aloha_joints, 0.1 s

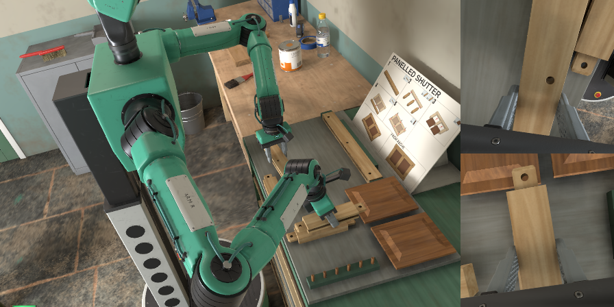R joints 40 74 -60 126 53 -70 51, 484 -357 979, 34 2 -94, 5 -100 0, 44. L joints 83 14 -109 110 -104 74 -164, 424 -24 951, 0 0 -100, -99 -12 0, 45. Torso joints 765. Base. Camera 216 -1058 1870, 4 77 -64, 96 -19 -18
[1.447, 0.246, -1.897, 1.928, -1.824, 1.286, -2.858, 0.41, 0.698, 1.283, -1.047, 2.200, 0.927, -1.217, 0.893, 0.40, 0.765, 0.000, 0.000, 0.000]

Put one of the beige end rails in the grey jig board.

[1.460, 0.307, -1.877, 1.978, -1.815, 1.299, -2.736, 0.31, 0.731, 1.247, -1.079, 2.205, 0.909, -1.247, 0.923, 0.31, 0.765, 0.000, 0.000, 0.000]
